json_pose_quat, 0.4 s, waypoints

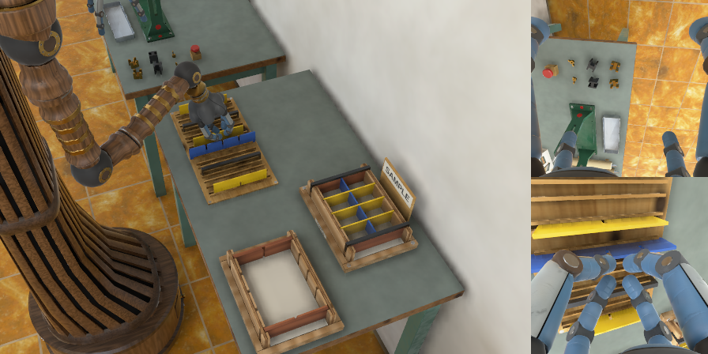R 542 25 99, 32 0 -95, 68 -70 23, 19, tips 0 -19 179, 20 0 179, 0 19 179, -20 0 179. L 324 558 281, 8 -1 -100, -65 -76 -4, 195, tips 0 110 179, 110 0 179, 0 -110 179, -110 0 179. Base. Camera 183 -1350 1487, 23 61 -76, 94 -35 0
{"right": {"position": [0.542, 0.025, 0.099], "rotation": [0.063, 0.908, 0.385, 0.150], "gripper": 0.019, "thumb": [0.000, -0.019, 0.179], "index": [0.020, 0.000, 0.179], "middle": [0.000, 0.019, 0.179], "ring": [-0.020, 0.000, 0.179]}, "left": {"position": [0.324, 0.558, 0.281], "rotation": [0.010, -0.936, 0.349, -0.038], "gripper": 0.195, "thumb": [0.000, 0.110, 0.179], "index": [0.110, 0.000, 0.179], "middle": [0.000, -0.110, 0.179], "ring": [-0.110, 0.000, 0.179]}, "base": [0.000, 0.000, 0.000]}

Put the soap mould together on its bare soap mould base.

{"right": {"position": [0.543, 0.025, 0.056], "rotation": [0.062, 0.908, 0.385, 0.151], "thumb": [0.000, -0.018, 0.179], "index": [0.018, 0.000, 0.179], "middle": [0.000, 0.018, 0.179], "ring": [-0.018, 0.000, 0.179]}}
